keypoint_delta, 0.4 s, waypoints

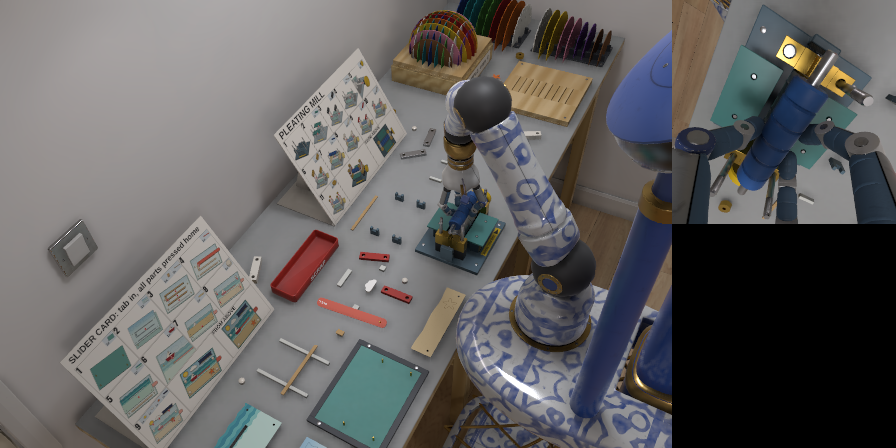R 201 1185 1119, 5 100 -3, -85 6 52, 31, tips 0 -29 147, 16 14 144, -16 14 144. Base. Camera 1290, -7 73 68, 100 9 0

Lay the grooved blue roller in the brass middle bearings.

R501506501485502508510500493t500514495i494493496m506493496 B500500500
